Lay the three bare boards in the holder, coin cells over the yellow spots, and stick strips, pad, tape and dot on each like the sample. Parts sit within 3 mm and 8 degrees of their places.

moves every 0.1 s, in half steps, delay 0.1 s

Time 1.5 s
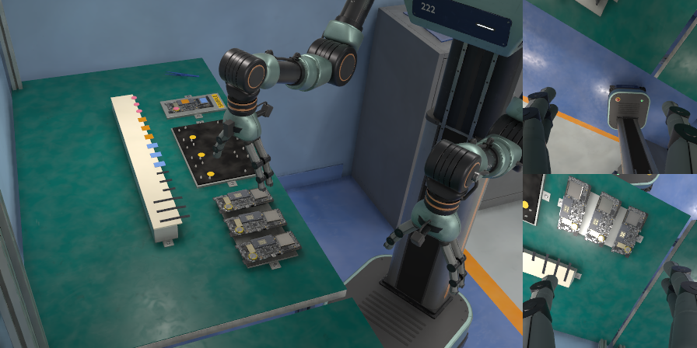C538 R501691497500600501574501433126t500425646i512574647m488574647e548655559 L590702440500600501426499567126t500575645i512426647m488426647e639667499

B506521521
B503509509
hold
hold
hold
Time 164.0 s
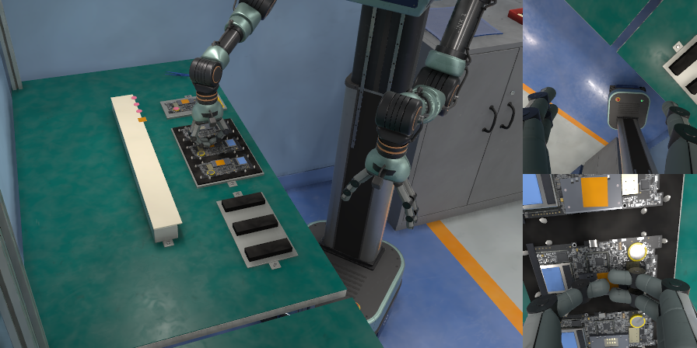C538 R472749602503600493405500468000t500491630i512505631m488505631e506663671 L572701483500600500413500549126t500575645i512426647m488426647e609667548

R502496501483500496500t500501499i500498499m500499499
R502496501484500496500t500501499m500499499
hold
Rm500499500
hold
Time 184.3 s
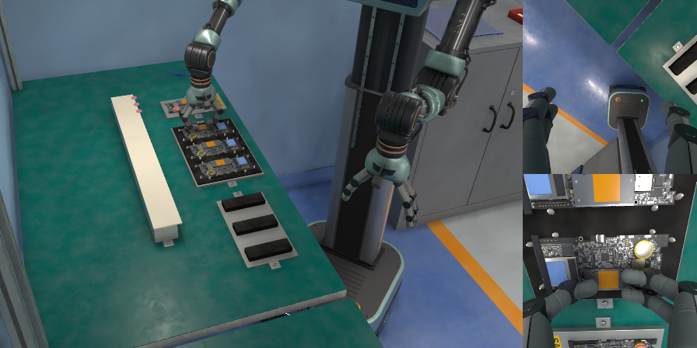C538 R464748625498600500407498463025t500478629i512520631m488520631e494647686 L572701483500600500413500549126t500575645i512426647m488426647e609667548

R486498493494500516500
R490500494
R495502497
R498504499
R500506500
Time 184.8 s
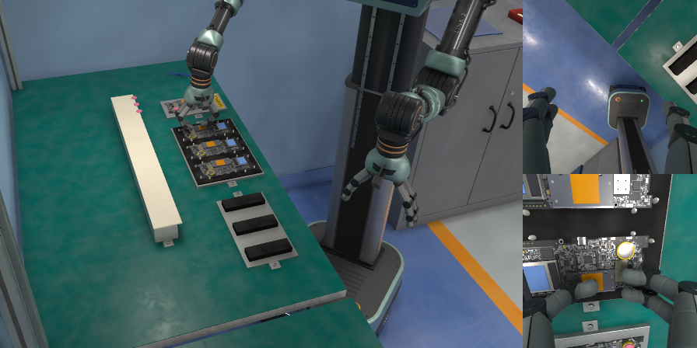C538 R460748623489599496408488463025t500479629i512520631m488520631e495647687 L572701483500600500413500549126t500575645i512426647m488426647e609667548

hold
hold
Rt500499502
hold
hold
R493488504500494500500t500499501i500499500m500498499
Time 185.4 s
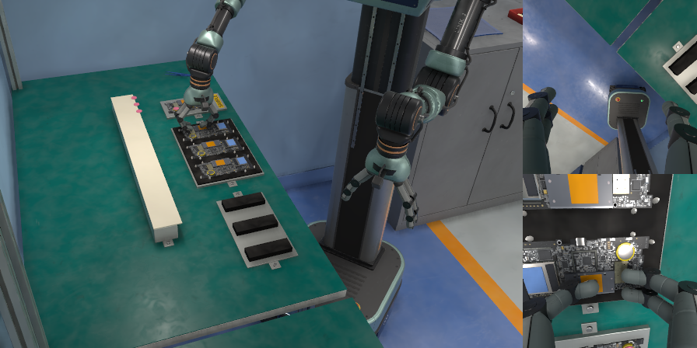C538 R460749623489599496408488463024t500479629i512520631m488520631e496648686 L572701483500600500413500549126t500575645i512426647m488426647e609667548

R479472507502482500500t500502500i500497499m500497499
R448462513503462497500t500504498i500496498m500495498
R416460519507442494500t500505497i500496498
R397462524507432494500t500499500i500500501m500500501
R388466524507426494500t500500501i500499500m500499500
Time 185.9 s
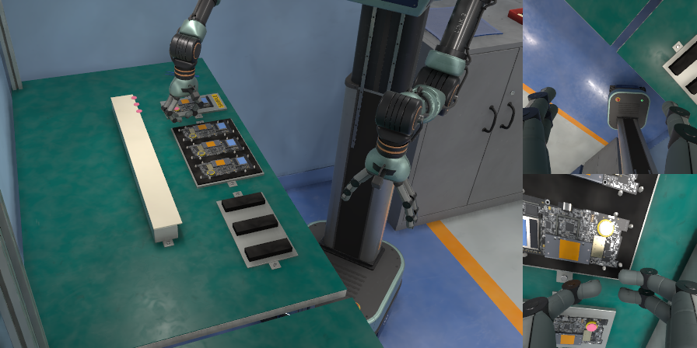C538 R447741626493600496424493436017t500483627i512517629m488516629e484639686 L572701483500600500413500549126t500575645i512426647m488426647e609667548

R393476525507430494500t500498502i500501501m500502501
R397484524507432496500
R408494521507438496500
R426504519505448497500
R453512512504466499500
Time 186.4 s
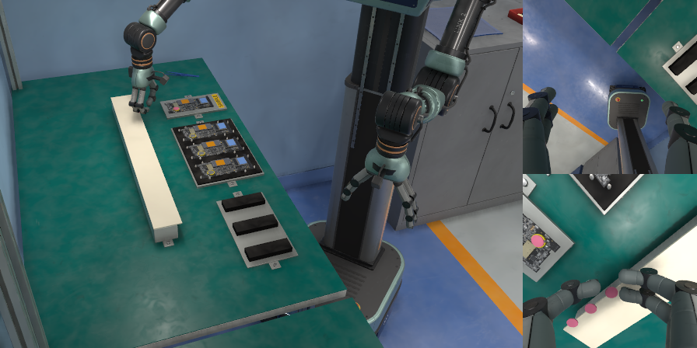C538 R420738632500600500472500404020t500481629i512517630m488518630e473637677 L572701483500600500413500549126t500575645i512426647m488426647e610667548

R477516506502482500500
R495512503
R500504502500496502500
hold
hold
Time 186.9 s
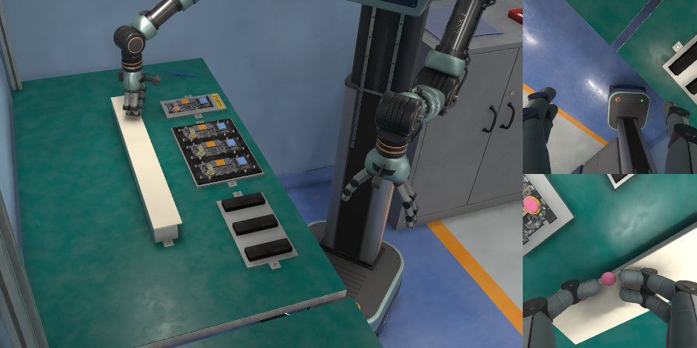C538 R415741633501600501484501401020t500481629i512518630m488518630e473643670 L572701483500600500413500549126t500575645i512426647m488426647e610667548

hold
R504500499
R504502499500502500500
R504502501
hold
hold
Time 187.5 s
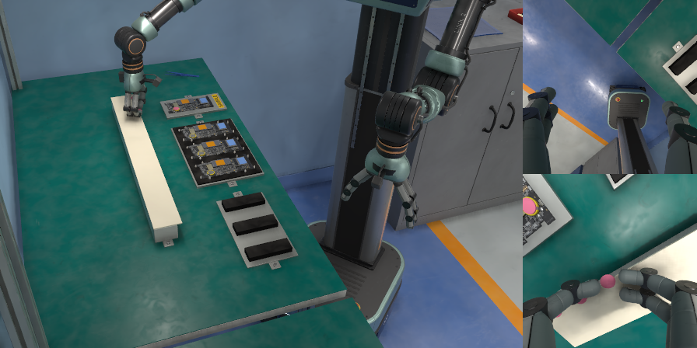C538 R415741633500600501484501401020t500481629i512518630m488518630e474643670 L572701483500600500413500549126t500575645i512426647m488426647e610667548

Rt500504500i500497500m500497500
Rt500506500i500496500m500495500
hold
R502498500t500499500i500496500m500496500
Ri500496501m500496501
Ri500496501m500496501
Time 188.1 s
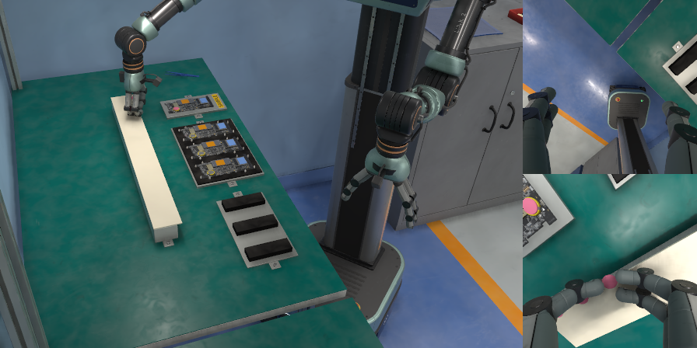C538 R416741633500600501484501401012t500485630i512514630m488513630e474643670 L572701483500600500413500549126t500575645i512426647m488426647e609667548

Ri500495500m500495500
Ri500495500m500495500
Ri500495500m500495500
Rt500502499i500499499m500501500
R503500503t500503499m500501500
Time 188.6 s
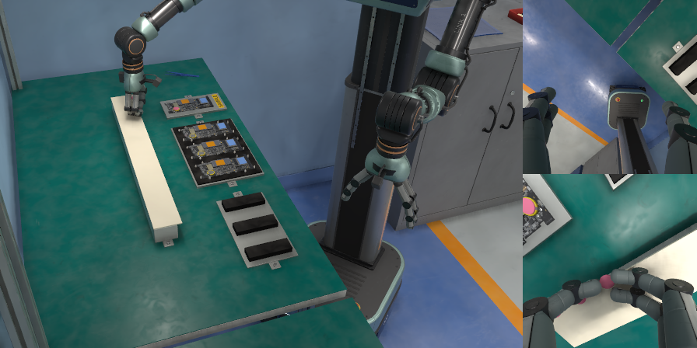C538 R415741632500600501484501401009t500482630i512509631m488507631e474643669 L572701483500600500413500549126t500575645i512426647m488426647e610667548

hold
hold
hold
R500498502505500488500
R500494500509500477500
R508484490508506482500
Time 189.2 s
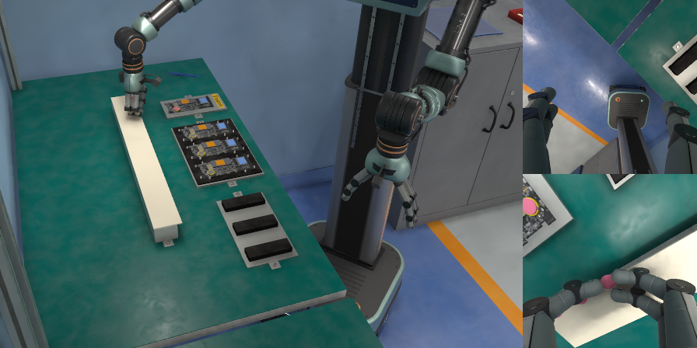C538 R415741633503600502484503401009t500483629i512510631m488508630e473644668 L572701483500600500413500549126t500575645i512426647m488426647e609667548

R521476478502512493500
R545478458502528501500
R568486435501544504500
R584496417501554506500
R590502407501560506500
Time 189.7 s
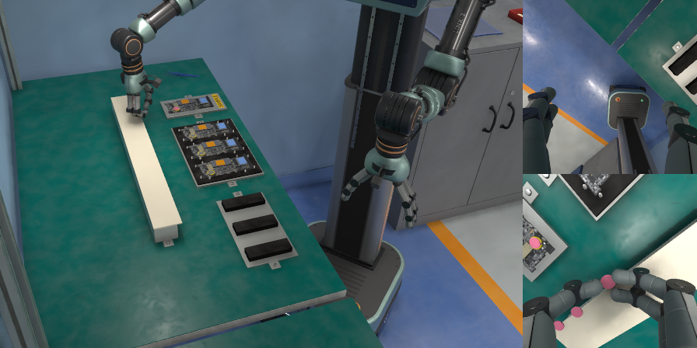C538 R423738624511599504466508406009t500483629i512510631m488508630e474646667 L572701483500600500413500549126t500575645i512426647m488426647e610667548

R589508405501562506500
R589510405501562506500
R589510405501560506500
R588508408499560504500
R590510407500562506500
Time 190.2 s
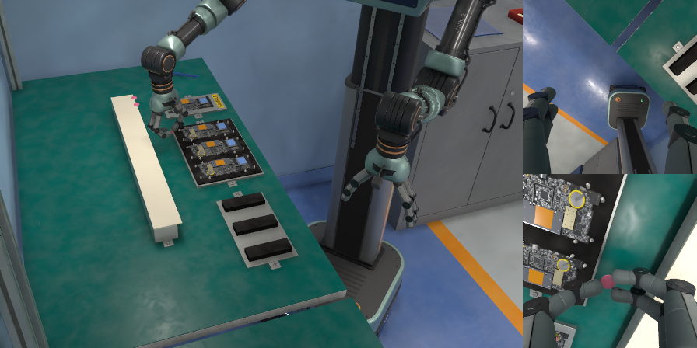C538 R446740600506600502423506436009t500483629i512510631m488508630e486658662 L572701483500600500413500549126t500575645i512426647m488426647e609667548

R589510410501560506500
R587510410501558506500
R580508416501554504500
R565512432501544504500
R551516450501536504500
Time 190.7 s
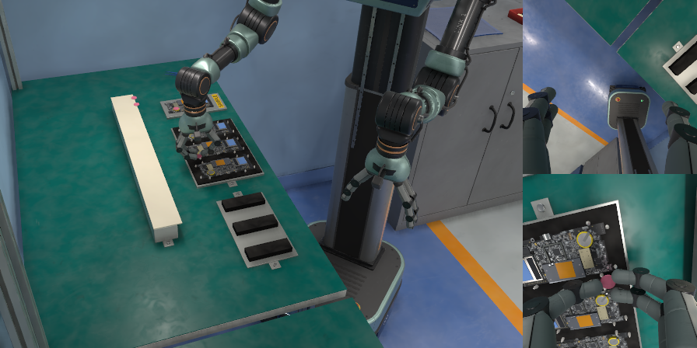C538 R468743577502600500401502484009t500483629i512510631m488508630e507672645 L572701483500600500413500549126t500575645i512426647m488426647e609667548

R533518469500522502500
R515518488500510502500
R505512497500504500500
hold
hold
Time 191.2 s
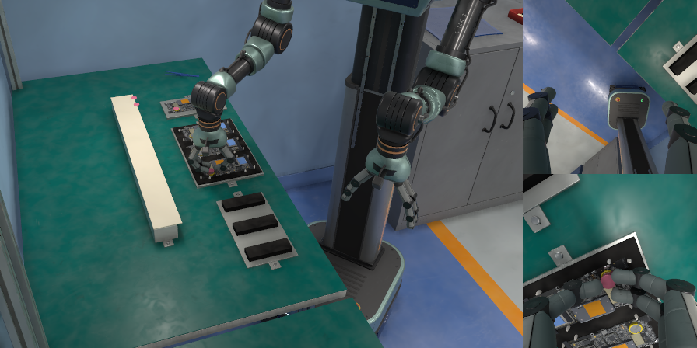C538 R476748569500600501400500502009t500483629i512510631m488508630e516674636 L572701483500600500413500549126t500575645i512426647m488426647e609667549

hold
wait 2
R500498502
R499500502
hold
hold
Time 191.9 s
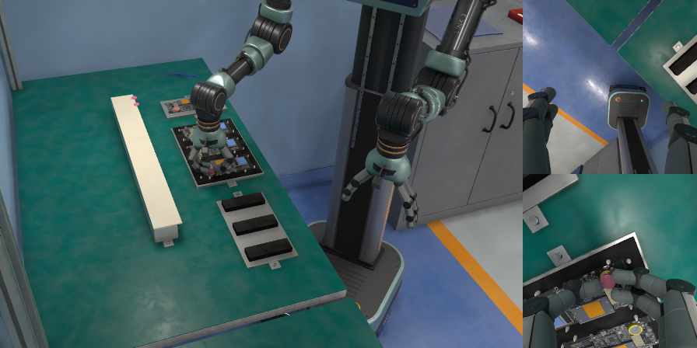C538 R475748569500600501400500502009t500483629i512510631m488508630e515674637 L572701483500600500413500549126t500575645i512426647m488426647e609667548

hold
R502500500
R502504500
R502506500
R502504501t500501500
Ri500499500
Rt500499500i500501500m500501500
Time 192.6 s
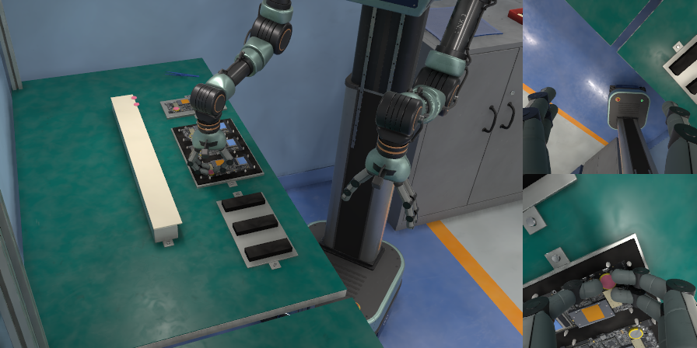C538 R475749569500600501400500502009t500483629i512510631m488508630e515674636 L572701483500600500413500549126t500575645i512426647m488426647e609667548

Rt500497500i500502500m500503500
Rt500496500i500504500m500504500
Rt500495500i500505500m500505500
Rt500497500i500505500
R500498502499500502500t500501500i500505500m500506500
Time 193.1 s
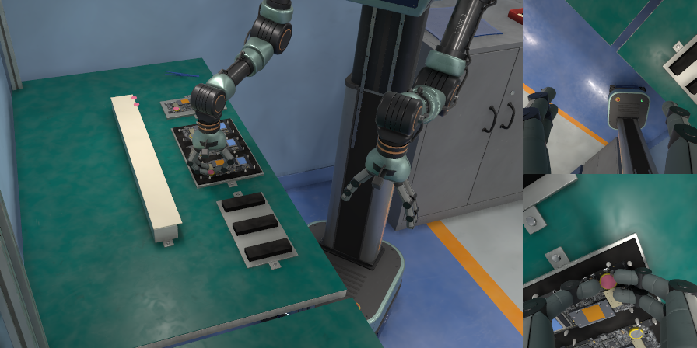C538 R475749569500600501400500502015t500480629i512513631m488511630e515674636 L572701483500600500413500549126t500575645i512426647m488426647e609667548

Ri500503500
hold
R502498500
R502496500t500501500
hold
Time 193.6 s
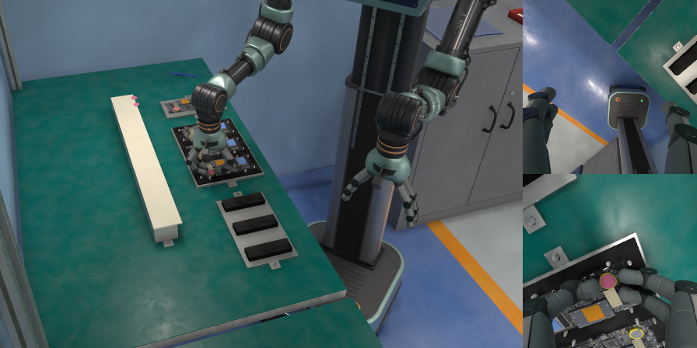C538 R475749569500600500400500502020t500481629i512517631m488517631e516674636 L572701483500600500413500549126t500575645i512426647m488426647e609667548

R500492502
R500492502
hold
hold
hold
